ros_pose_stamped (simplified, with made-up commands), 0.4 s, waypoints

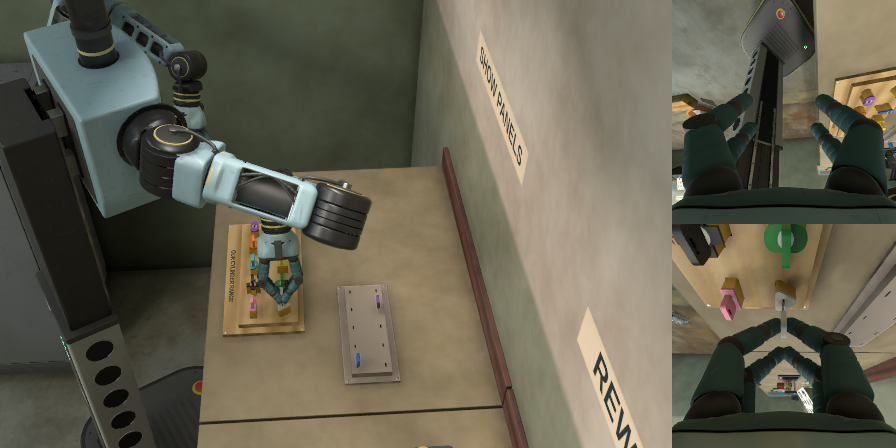R 240 -249 90, -20 -41 -89, 90 -44 0, 0, tips 18 -8 130, 19 7 131, -19 4 130, -19 -5 130. L 230 188 134, -30 -31 -90, 72 -70 0, 64, tips 18 40 131, 19 -40 131, -19 -40 131, -19 40 131. Base. Camera -209 -1192 1255, 38 62 -68, 85 -53 -1
right_pose: {position: {x: 0.2396, y: -0.2491, z: 0.0897}, orientation: {x: 0.824, y: 0.516, z: -0.198, w: 0.124}}
right_gripper: {position: 0.0000}
right_thumb: {thumb_x: 0.0184, thumb_y: -0.0076, thumb_z: 0.1296}
right_index: {index_x: 0.0186, index_y: 0.0069, index_z: 0.1308}
right_middle: {middle_x: -0.0186, middle_y: 0.0043, middle_z: 0.1301}
right_ring: {ring_x: -0.0186, ring_y: -0.0048, ring_z: 0.1297}
left_pose: {position: {x: 0.2296, y: 0.1883, z: 0.1338}, orientation: {x: 0.899, y: 0.380, z: -0.201, w: 0.086}}
left_gripper: {position: 0.0644}
left_thumb: {thumb_x: 0.0181, thumb_y: 0.0402, thumb_z: 0.1309}
left_index: {index_x: 0.0186, index_y: -0.0404, index_z: 0.1313}
left_middle: {middle_x: -0.0186, middle_y: -0.0400, middle_z: 0.1314}
left_ring: {ring_x: -0.0186, ring_y: 0.0402, ring_z: 0.1311}
base: {forward: 0.0000, left: 0.0000, turn_left: 0.000}

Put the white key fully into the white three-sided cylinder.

right_pose: {position: {x: 0.2398, y: -0.2486, z: 0.0791}, orientation: {x: 0.824, y: 0.516, z: -0.197, w: 0.124}}
right_thumb: {thumb_x: 0.0182, thumb_y: 0.0194, thumb_z: 0.1116}
right_index: {index_x: 0.0186, index_y: -0.0338, index_z: 0.0952}
right_middle: {middle_x: -0.0186, middle_y: -0.0342, middle_z: 0.0953}
right_ring: {ring_x: -0.0186, ring_y: 0.0325, ring_z: 0.0966}
left_pose: {position: {x: 0.2297, y: 0.1883, z: 0.1337}, orientation: {x: 0.899, y: 0.382, z: -0.201, w: 0.083}}
left_gripper: {position: 0.0647}
left_thumb: {thumb_x: 0.0181, thumb_y: 0.0404, thumb_z: 0.1309}
left_index: {index_x: 0.0186, index_y: -0.0401, index_z: 0.1315}
left_middle: {middle_x: -0.0186, middle_y: -0.0398, middle_z: 0.1316}
left_ring: {ring_x: -0.0186, ring_y: 0.0406, ring_z: 0.1311}
